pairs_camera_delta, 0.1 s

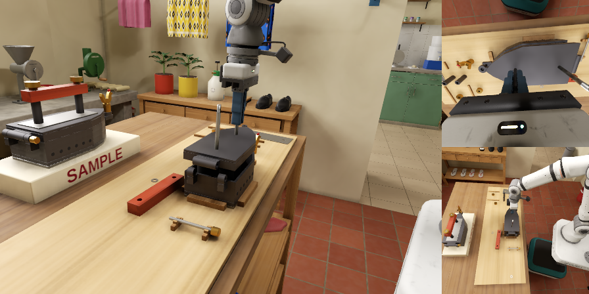R 38 -64 665, -7 94 35, -37 30 -88, 8. Camera 1139, 5 -94 -34

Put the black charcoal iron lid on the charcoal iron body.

position x=+1 y=-2 z=-1 rotation rx=-0.7 ry=-0.2 rz=+0.3 grip=-7
